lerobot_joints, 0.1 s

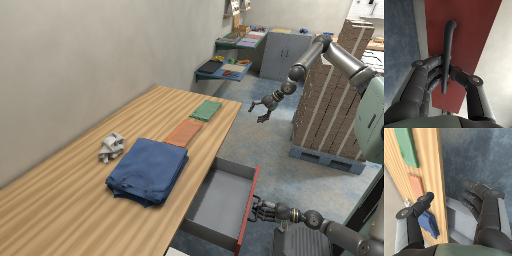R joints 122 40 -125 124 -60 -21 -12, 576 -196 1001, 57 0 -82, -82 -1 -57, 57, tips 0 -38 145, 23 37 147, 0 37 147, -23 37 147. L joints 16 52 -96 105 77 -19 -139, 466 263 773, 98 -3 -20, 20 1 98, 0, tips 0 2 142, 23 -3 144, 0 -9 147, -23 -4 145. Torso joints 725. Base. Camera 533 983 1635, 29 -78 -55, -93 -36 3
{"right_j1.pos": 122.2, "right_j2.pos": 40.4, "right_j3.pos": -124.9, "right_j4.pos": 124.3, "right_j5.pos": -59.8, "right_j6.pos": -21.4, "right_j7.pos": -11.8, "right_grip.pos": 45, "right_thumb_x.pos": 0.0, "right_thumb_y.pos": -38.1, "right_thumb_z.pos": 145.1, "right_index_x.pos": 23.0, "right_index_y.pos": 36.8, "right_index_z.pos": 146.8, "right_middle_x.pos": 0.0, "right_middle_y.pos": 36.8, "right_middle_z.pos": 146.5, "right_ring_x.pos": -23.0, "right_ring_y.pos": 36.6, "right_ring_z.pos": 146.7, "left_j1.pos": 16.4, "left_j2.pos": 52.5, "left_j3.pos": -96.2, "left_j4.pos": 104.9, "left_j5.pos": 76.7, "left_j6.pos": -18.9, "left_j7.pos": -138.5, "left_grip.pos": 0, "left_thumb_x.pos": 0.0, "left_thumb_y.pos": 1.9, "left_thumb_z.pos": 141.6, "left_index_x.pos": 23.0, "left_index_y.pos": -3.3, "left_index_z.pos": 144.5, "left_middle_x.pos": 0.0, "left_middle_y.pos": -8.8, "left_middle_z.pos": 147.2, "left_ring_x.pos": -23.0, "left_ring_y.pos": -3.6, "left_ring_z.pos": 144.7, "t1.pos": 724.6, "forward.pos": 0.0, "left.pos": 0.0, "turn_left.pos": 0.0}

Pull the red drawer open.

{"right_j1.pos": 122.2, "right_j2.pos": 40.4, "right_j3.pos": -124.9, "right_j4.pos": 124.4, "right_j5.pos": -59.8, "right_j6.pos": -21.5, "right_j7.pos": -11.7, "right_grip.pos": 46, "right_thumb_x.pos": 0.0, "right_thumb_y.pos": -38.1, "right_thumb_z.pos": 145.2, "right_index_x.pos": 23.0, "right_index_y.pos": 36.6, "right_index_z.pos": 146.8, "right_middle_x.pos": 0.0, "right_middle_y.pos": 36.6, "right_middle_z.pos": 146.6, "right_ring_x.pos": -23.0, "right_ring_y.pos": 36.3, "right_ring_z.pos": 146.8, "left_j1.pos": 15.5, "left_j2.pos": 53.0, "left_j3.pos": -96.1, "left_j4.pos": 105.7, "left_j5.pos": 77.2, "left_j6.pos": -18.5, "left_j7.pos": -139.0, "left_grip.pos": 0, "left_thumb_x.pos": 0.0, "left_thumb_y.pos": -20.4, "left_thumb_z.pos": 126.2, "left_index_x.pos": 23.0, "left_index_y.pos": 10.8, "left_index_z.pos": 136.7, "left_middle_x.pos": 0.0, "left_middle_y.pos": 9.6, "left_middle_z.pos": 138.2, "left_ring_x.pos": -23.0, "left_ring_y.pos": 10.7, "left_ring_z.pos": 137.1, "t1.pos": 724.8, "forward.pos": 0.0, "left.pos": -0.1, "turn_left.pos": 0.0}
